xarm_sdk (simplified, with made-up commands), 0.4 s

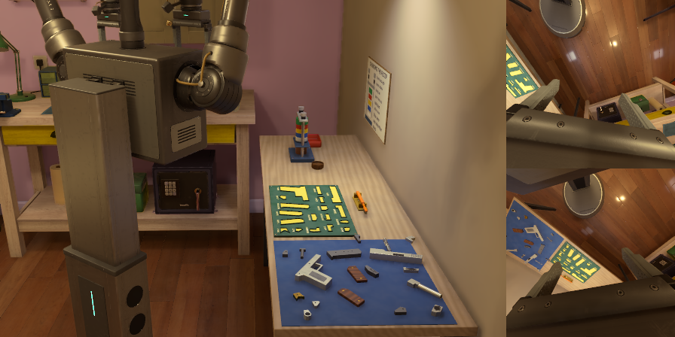R 316 23 607, 0 0 -100, 0 100 0, 110. L 366 430 577, 0 0 -100, 0 100 0, 110. Base. Camera -958 -1080 863, 77 53 -36, 57 -82 0
right.set_servo_cartesian([316.1, 22.8, 606.5, -180.0, 0.0, 180.0])
right.set_gripper_position(850)
left.set_servo_cartesian([365.9, 429.9, 577.3, 179.9, 0.2, 179.9])
left.set_gripper_position(850)
base.move(0.0, 0.0, 0.0)

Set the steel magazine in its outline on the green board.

right.set_servo_cartesian([316.0, 22.6, 606.7, -180.0, 0.0, 180.0])
left.set_servo_cartesian([365.6, 429.6, 577.7, 179.9, 0.1, 179.9])
base.move(112.5, 0.8, 0.8)
